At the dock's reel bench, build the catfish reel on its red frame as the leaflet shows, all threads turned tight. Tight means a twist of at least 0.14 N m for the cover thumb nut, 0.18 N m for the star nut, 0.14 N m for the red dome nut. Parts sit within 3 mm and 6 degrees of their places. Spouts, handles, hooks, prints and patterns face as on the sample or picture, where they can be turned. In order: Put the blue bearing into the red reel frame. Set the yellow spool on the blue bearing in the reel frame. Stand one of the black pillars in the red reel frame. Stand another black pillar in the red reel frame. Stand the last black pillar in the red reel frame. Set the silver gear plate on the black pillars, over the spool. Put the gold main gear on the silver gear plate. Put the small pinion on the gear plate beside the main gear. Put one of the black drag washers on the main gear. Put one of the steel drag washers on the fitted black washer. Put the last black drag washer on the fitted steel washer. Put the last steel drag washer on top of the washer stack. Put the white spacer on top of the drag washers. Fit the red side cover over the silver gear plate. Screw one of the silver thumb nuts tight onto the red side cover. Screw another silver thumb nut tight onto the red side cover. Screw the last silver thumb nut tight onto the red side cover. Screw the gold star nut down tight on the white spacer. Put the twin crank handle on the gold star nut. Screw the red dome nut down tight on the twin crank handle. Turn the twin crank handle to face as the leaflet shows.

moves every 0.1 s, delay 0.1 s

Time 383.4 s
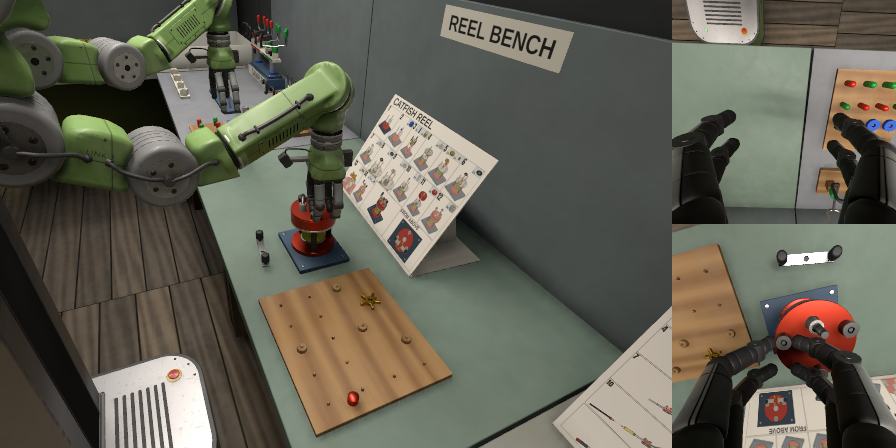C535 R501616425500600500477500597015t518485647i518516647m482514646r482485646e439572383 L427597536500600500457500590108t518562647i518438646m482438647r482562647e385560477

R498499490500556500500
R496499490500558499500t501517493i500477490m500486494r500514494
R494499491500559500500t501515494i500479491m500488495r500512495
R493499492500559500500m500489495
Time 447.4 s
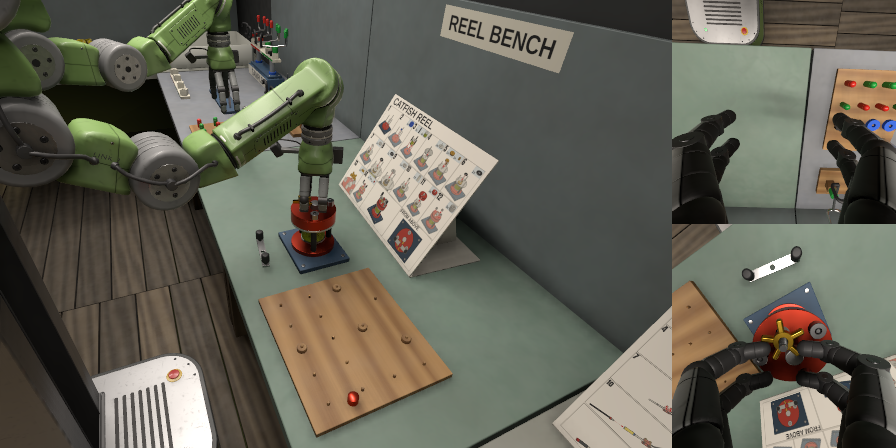C535 R497616431500600500509500600025t519480631i518521631m482520631r482480631e438575385 L427597536500600500457500590108t518562647i518438646m482438647r482562647e385561477

Ri500499500
hold
R499499499500500500500t499500500
R499499499500503500500
R499500497500508500500
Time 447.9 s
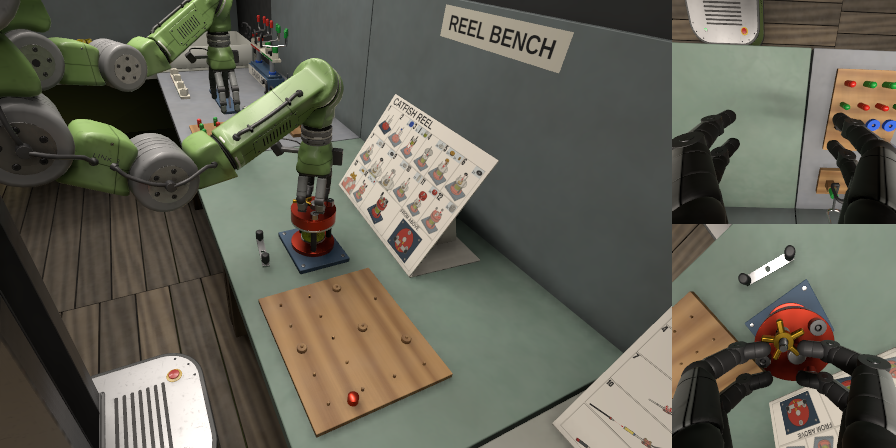C535 R496616430500600500513500599025t518480631i518521631m482520631r482480631e438575385 L427597536500600500457500590108t518562647i518438646m482438647r482562647e385561477

R499500495500519500500i500499500
R497499493500530500500i500498500
R496499492500536500500
R495500492500537500500
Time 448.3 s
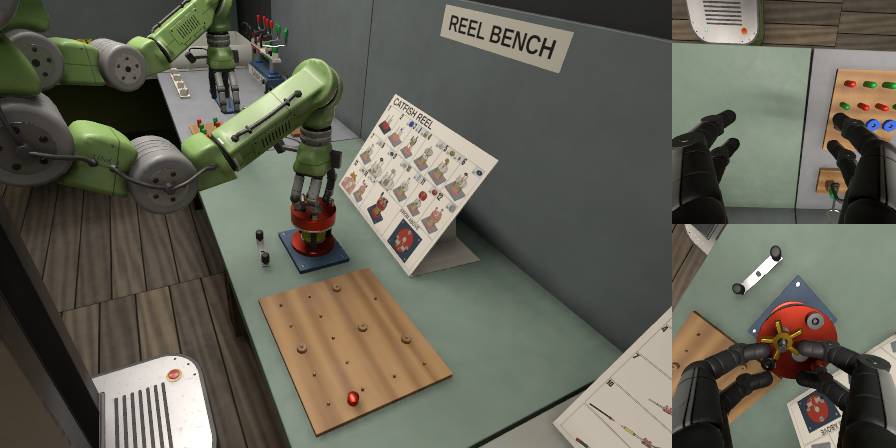C535 R496616429500600500539500592025t518480631i518521631m482520631r482480631e437576384 L427597536500600500457500590108t518562647i518438646m482438647r482562647e385561477

R494500492500536500500t501500500
R494500493500534500500i500498499
R496500496500522500500
hold
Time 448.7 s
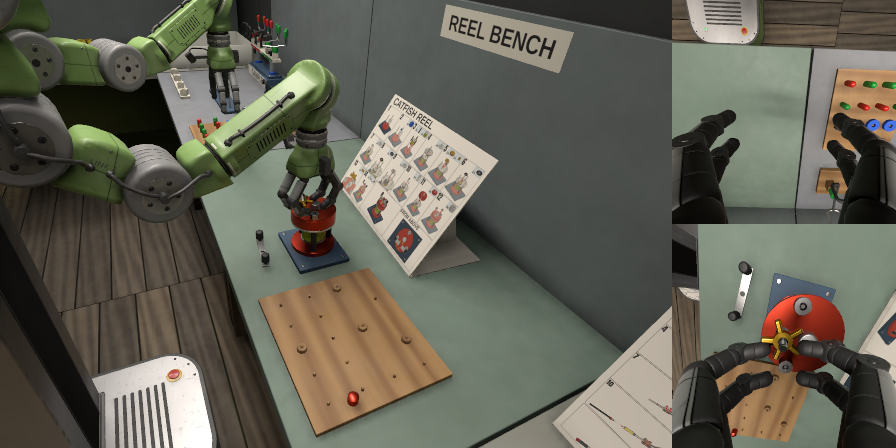C535 R494616426500600500581500559026t518479631i518521631m482520631r482480631e436579383 L427597536500600500457500590108t518562647i518438646m482438647r482562647e385561477

Ri500497499
hold
R499499498500501500500
R498499498500503500500
